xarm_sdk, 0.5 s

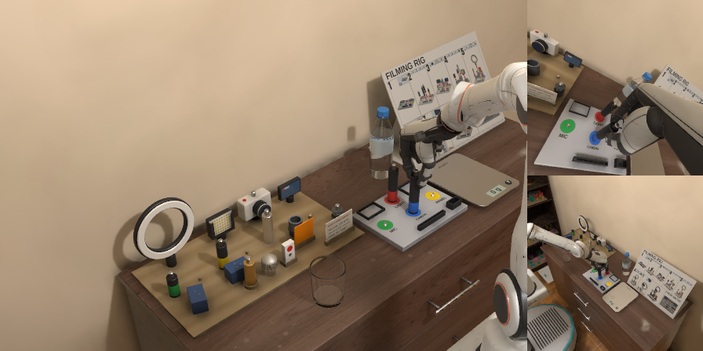R 544 -264 930, 1 0 -100, 97 -25 1, 9, tips 19 45 177, 23 87 178, 10 63 99, -14 59 88, -31 57 80. Base. Camera -320 829 1862, 67 -49 -55, -62 -78 -7
arm.set_servo_cartesian([543.7, -264.1, 930.3, 179.6, -0.2, 75.7])
arm.set_gripper_position(54)
arm.move_thumb(19.4, 45.2, 177.0)
arm.move_index(23.0, 87.0, 178.4)
arm.move_middle(9.6, 63.3, 99.3)
arm.move_ring(-14.2, 59.0, 88.4)
arm.move_little(-30.6, 57.3, 80.1)
base.move(0.0, 0.0, 0.0)

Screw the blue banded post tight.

arm.set_servo_cartesian([543.6, -263.4, 930.5, 179.6, -0.3, 75.7])
arm.set_gripper_position(78)
arm.move_thumb(10.3, 43.5, 176.5)
arm.move_index(32.7, 88.4, 177.8)
arm.move_middle(9.6, 63.2, 99.3)
arm.move_ring(-14.3, 59.1, 88.0)
arm.move_little(-30.2, 57.3, 80.2)
